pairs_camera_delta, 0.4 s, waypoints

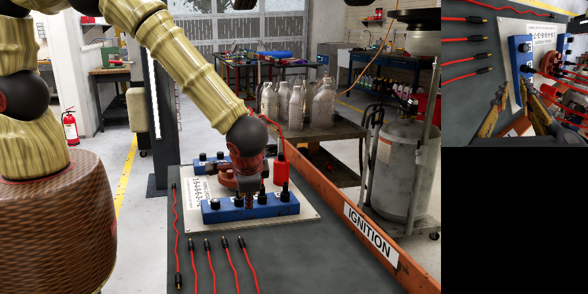R 72 133 873, 7 55 83, -7 -83 55, 26. Base. Camera 548, -4 -94 -34

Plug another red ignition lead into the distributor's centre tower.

position x=-7 y=+9 z=-15 rotation rx=-15.4 ry=-23.5 rz=-24.1 | base forward=+0 left=+0 turn_left=+0.0
